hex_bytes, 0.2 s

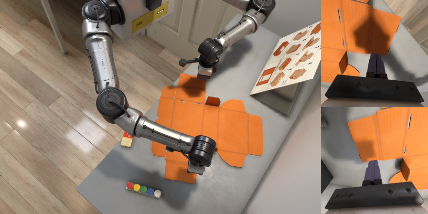R 178 956 266, 0 100 1, 16 -1 99, 0. L 240 956 668, 0 100 -1, 16 1 99, 0. Base. Camera 1893, 5 88 47, 100 -6 0

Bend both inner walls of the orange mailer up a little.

8E660389B800800800FFF8E6A0088D800800800F25800800800
